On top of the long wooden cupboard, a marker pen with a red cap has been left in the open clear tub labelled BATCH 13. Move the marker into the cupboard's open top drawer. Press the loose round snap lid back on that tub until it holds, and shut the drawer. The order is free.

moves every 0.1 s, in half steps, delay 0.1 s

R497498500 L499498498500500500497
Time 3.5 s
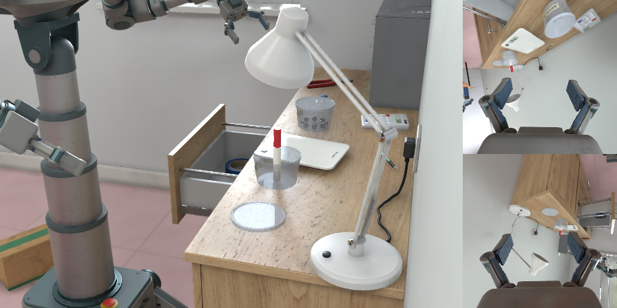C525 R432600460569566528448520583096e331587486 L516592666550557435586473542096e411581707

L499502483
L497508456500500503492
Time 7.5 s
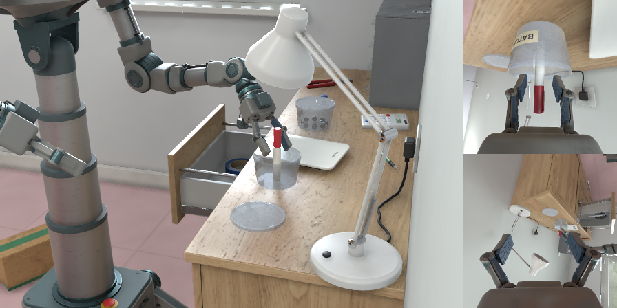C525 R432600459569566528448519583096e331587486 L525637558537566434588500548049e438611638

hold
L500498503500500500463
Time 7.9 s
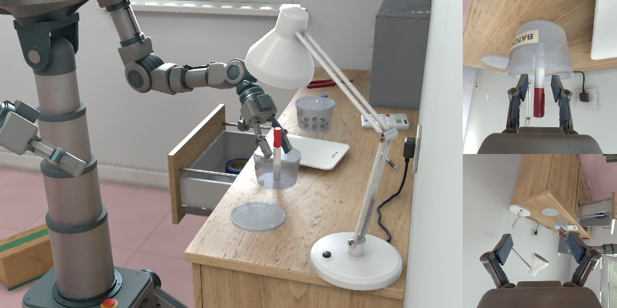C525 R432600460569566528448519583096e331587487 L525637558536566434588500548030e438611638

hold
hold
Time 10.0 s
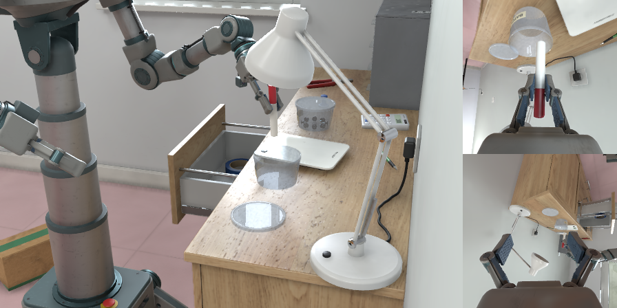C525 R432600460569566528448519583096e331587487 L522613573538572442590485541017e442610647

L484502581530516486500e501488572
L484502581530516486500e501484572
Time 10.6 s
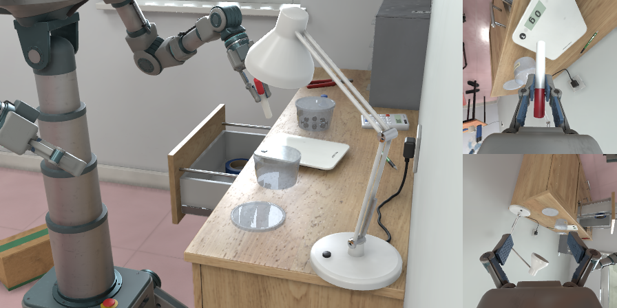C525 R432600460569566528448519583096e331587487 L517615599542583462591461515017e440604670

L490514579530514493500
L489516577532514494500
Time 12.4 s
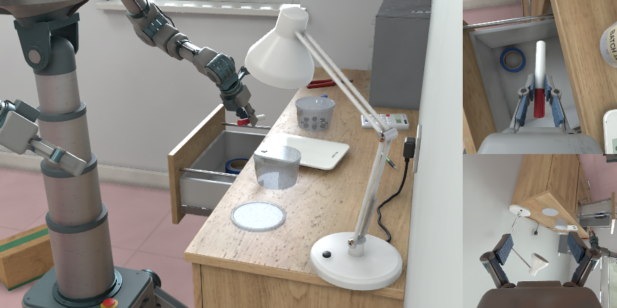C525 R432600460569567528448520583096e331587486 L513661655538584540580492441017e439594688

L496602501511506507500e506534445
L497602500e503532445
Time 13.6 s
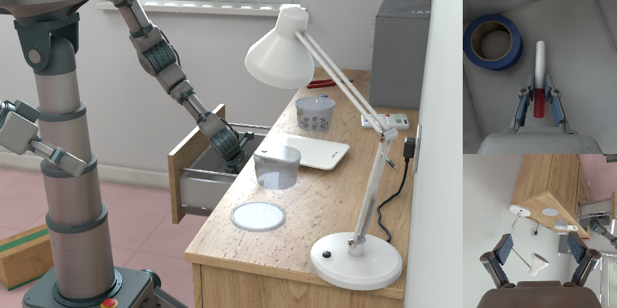C525 R432600460569566528448519583096e331587486 L512707655536582545578500438017e444606661

L500498503500500500525
hold
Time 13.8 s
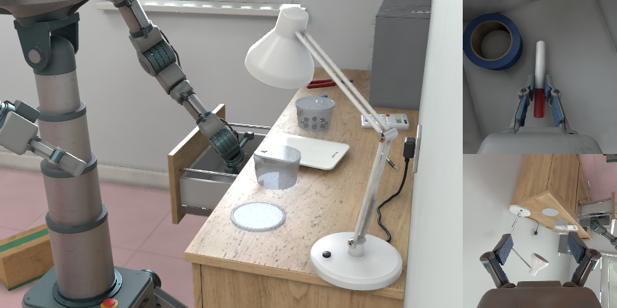C525 R432600460569566528448519583096e331587486 L512707655536582545578500438017e444606661

hold
hold
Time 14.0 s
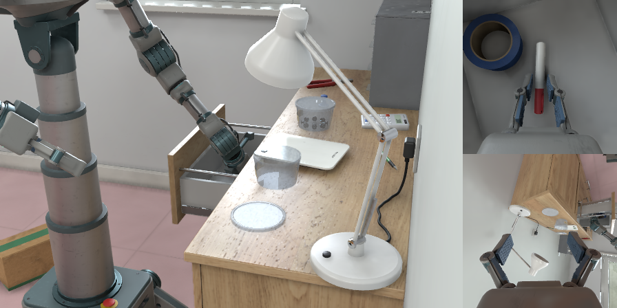C525 R432600460569566528448519583096e331587486 L512707655536582545578500438042e444606661

hold
hold
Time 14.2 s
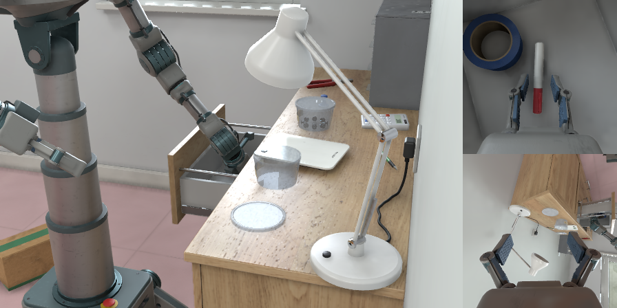C525 R432600460569566528448519583096e331587486 L512707655536582545578500438042e444606661

L498492501
L500468500
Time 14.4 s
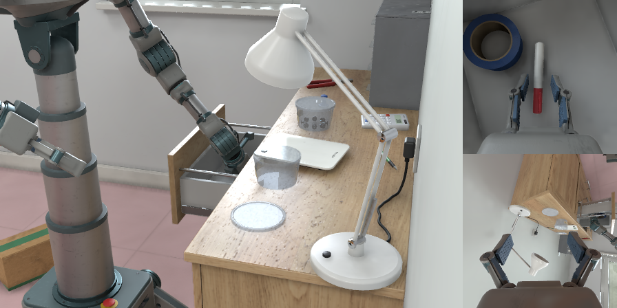C525 R432600460569566528448519583096e331587486 L512706655536582545578500438042e444606661

L501440502
L500414503
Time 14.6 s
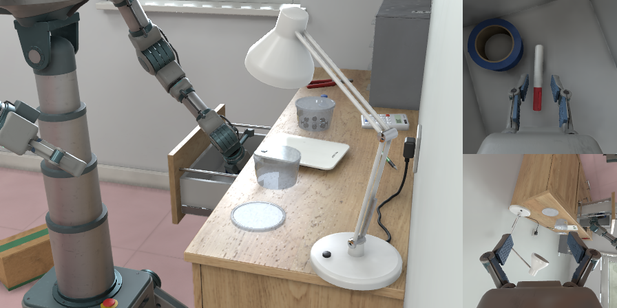C525 R432600460569566528448519583096e331587486 L513700655536582545578500438042e442605667

L497398503500504500497e486472577
L493390504500508500500e490464581
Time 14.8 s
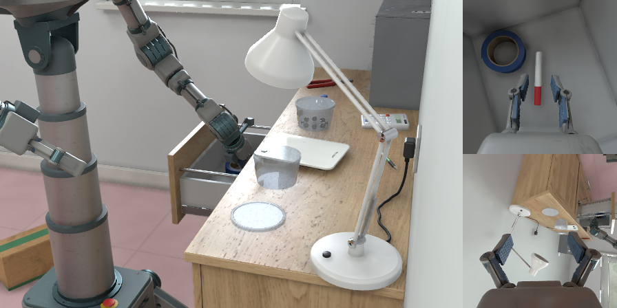C525 R432600460569566528448519583096e331587486 L512689655537582544577500437040e440602675

L490390506500512500495e491458576
L487392506500518500500e491452573
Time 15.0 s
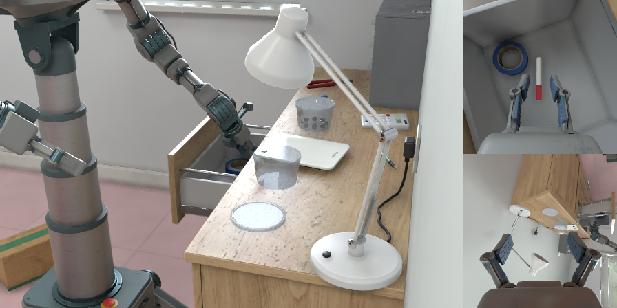C525 R432600460569566528448519583096e331587486 L511677656539582543574500433035e439597684

L485392507500520500496e495448572
L478398508500522500500e497442571
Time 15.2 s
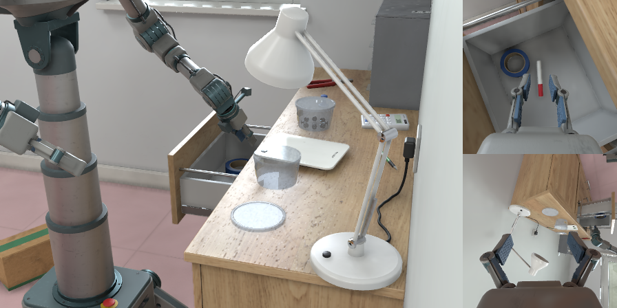C525 R432600460569566528448519583096e331587486 L509665656542582539569499427031e438592692

L469410510501524502494
L454430517501526502500
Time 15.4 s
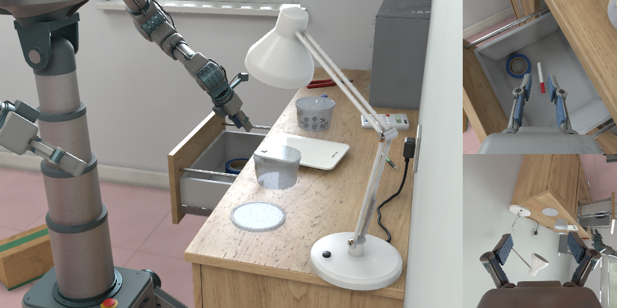C525 R432600460569566528448519583096e331587486 L506655657545582535562500421025e437585700

L438452523500528500494
L420476526500530500500
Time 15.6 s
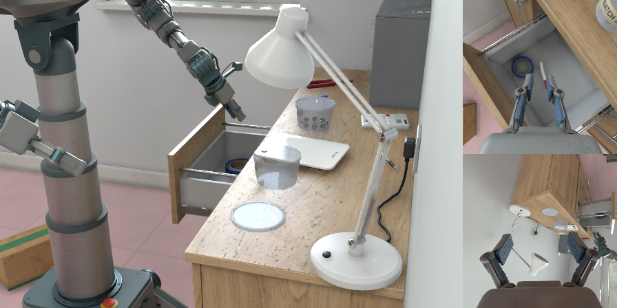C525 R432600460569566528448519583096e331588486 L499650659549582530553500415018e435576707

L405494530500534500493
L399504532500534500500
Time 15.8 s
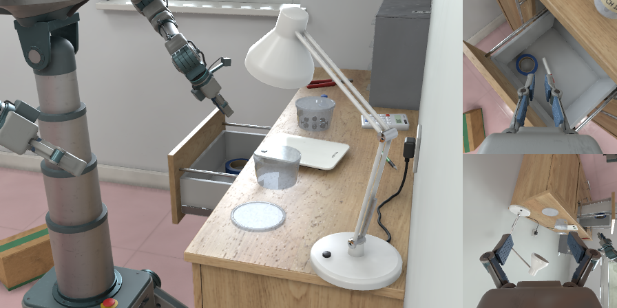C525 R432600460569566528448519583096e331588486 L489649663552582524542500409011e433566714

L396508532498534501496
L396508532498534501500e505424525
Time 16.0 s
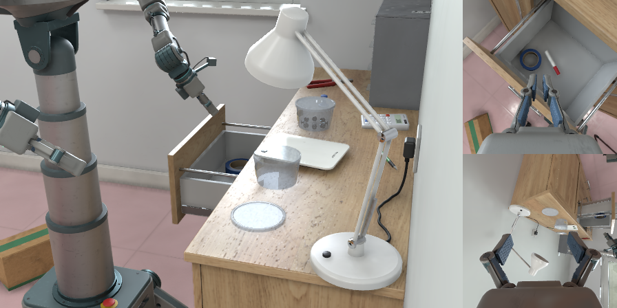C525 R432600460569566528448520583096e331588486 L478650666555582517530500405005e432557718

L401512531500534500495e510442515
L424528525500532500500
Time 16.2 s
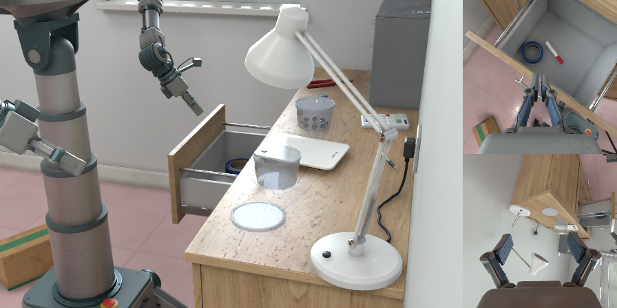C525 R432600460569566528448520583096e331587486 L467652670557582509517500401000e433550720

L452548517501528502500
L482562510501524502500
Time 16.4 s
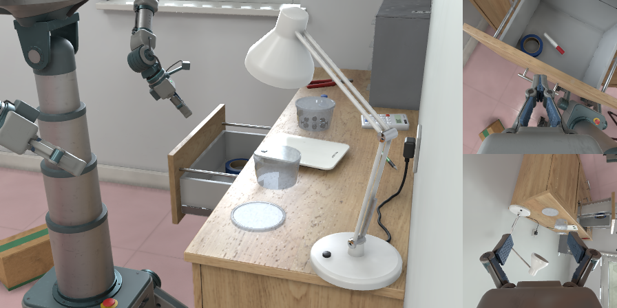C525 R431600460569566528448519583096e331587486 L461657672558582503506500400000e431551720

L506566500500520500500
L512552498500514500500
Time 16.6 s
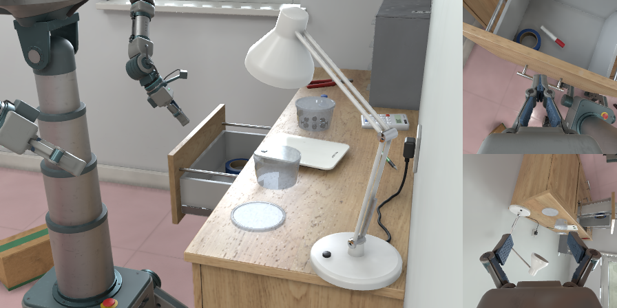C525 R431600460569566528448520583096e331587486 L462665672558582499498500400000e427556719

L507532499498508501500
L503514500
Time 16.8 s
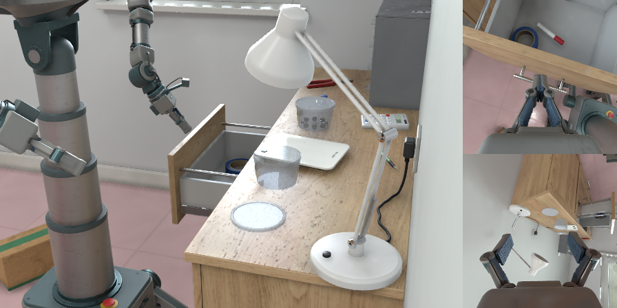C525 R431600460569567528448520583096e331587486 L463669672558582497494500400000e426559718

L502502499
hold
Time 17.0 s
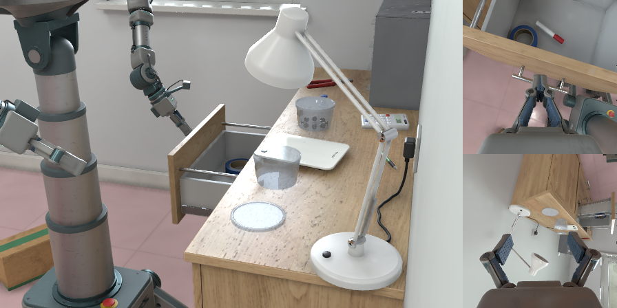C525 R431600460569567528448520583096e331587486 L463670672557582496494499400000e425559718

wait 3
L500498500
L502498499
